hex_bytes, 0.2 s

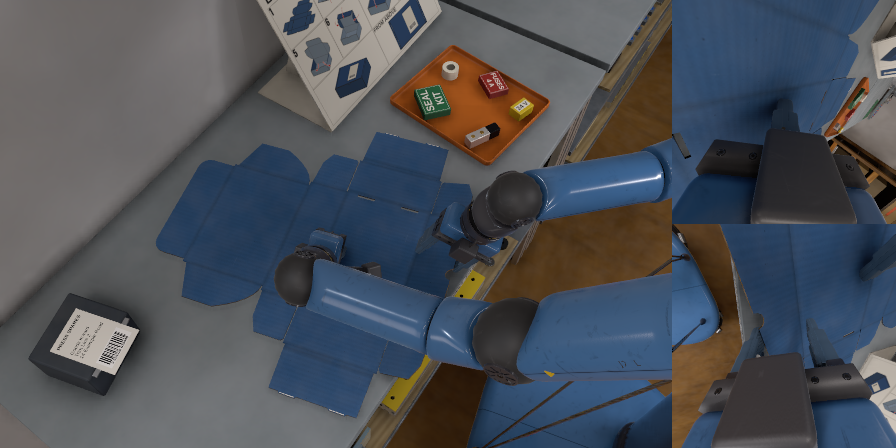R 140 983 555, -36 92 14, -87 -39 31, 61. L -38 1003 576, 20 75 63, 26 -66 70, 0. Base. Camera 1818, -3 85 53, 100 4 0

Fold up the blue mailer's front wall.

80392A7448577FF8005C9800800800800800800FFB800800800
